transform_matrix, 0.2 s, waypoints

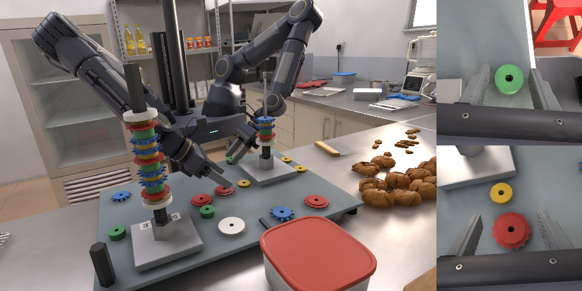R 507 -41 878, 9 70 -71, 99 -14 0, 68. L 350 54 851, -9 -70 -71, -99 13 0, 48. Base. Camera 1092 -259 1213, -88 32 -36, 37 92 -8
right matrix: 0.096 0.991 0.095 0.507 0.702 -0.135 0.699 -0.041 0.706 -0.001 -0.708 0.878; gripper: 0.068
left matrix: -0.091 -0.992 -0.091 0.350 -0.701 0.129 -0.701 0.054 0.707 0.000 -0.707 0.851; gripper: 0.048
base: 0.000 0.000 0.000

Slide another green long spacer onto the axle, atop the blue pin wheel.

left matrix: -0.089 -0.992 -0.090 0.350 -0.702 0.127 -0.701 0.054 0.707 0.001 -0.707 0.851; gripper: 0.025
